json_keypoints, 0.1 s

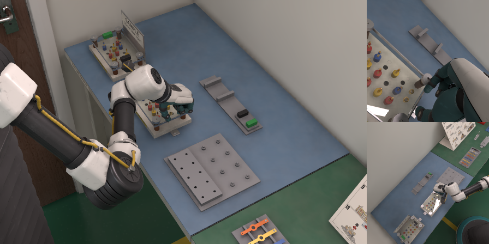R 367 -486 63, 0 0 -100, 72 -70 -1, 16, tips 15 23 124, 16 64 124, 6 44 74, -10 40 66, -21 39 59. Base. Camera -648 -618 1145, 67 7 -74, 10 -99 -1
{"arm": {"points": [367.8, -486.5, 183.3, 354.6, -473.6, 63.4, 380.2, -498.3, 63.2], "thumb": [15.3, 23.2, 124.1], "index": [15.8, 64.1, 124.0], "middle": [6.1, 43.6, 74.3], "ring": [-9.7, 40.0, 65.6], "little": [-21.2, 39.4, 59.3]}, "base": [0.0, 0.0, 0.000]}

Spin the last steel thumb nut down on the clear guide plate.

{"arm": {"points": [370.8, -481.0, 184.2, 356.5, -466.9, 64.3, 384.5, -493.9, 64.1], "thumb": [15.5, 23.8, 124.1], "index": [14.8, 71.0, 125.0], "middle": [6.0, 43.5, 74.3], "ring": [-9.8, 39.9, 65.6], "little": [-20.9, 39.1, 59.0]}, "base": [-0.1, 0.0, 0.000]}
